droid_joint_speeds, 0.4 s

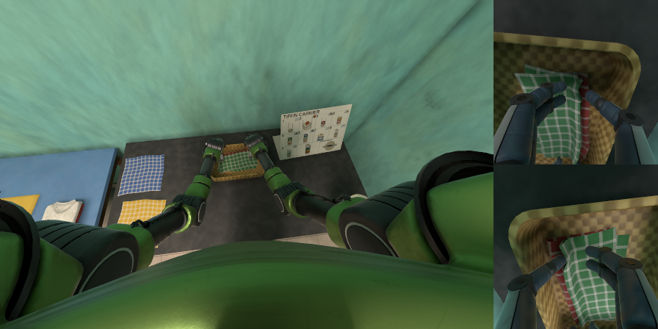R joints -16 17 61 -15 -41 -156, 612 -92 45, 0 0 -100, -100 0 0, 29, tips 0 -23 145, 12 22 146, -12 22 146. L joints -14 17 62 -14 -41 -158, 612 102 45, 0 0 -100, 100 0 0, 28, tips 0 23 146, 12 -22 147, -12 -22 147. Torso joints 778. Base. Camera 96 -6 962, 43 -5 -90, -11 -99 0

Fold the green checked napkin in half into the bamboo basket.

[0.00, -0.14, 0.31, 0.04, -0.16, -0.06, 0.77, 0.000, 0.000, 0.000, 0.000, 0.000, 0.000, 0.000, 0.000, 0.000, 0.00, -0.14, 0.31, 0.04, -0.16, -0.06, 0.78, 0.000, 0.000, 0.000, 0.000, 0.000, 0.000, 0.000, 0.000, 0.000, 0.000, 0.000, 0.000, 0.000]
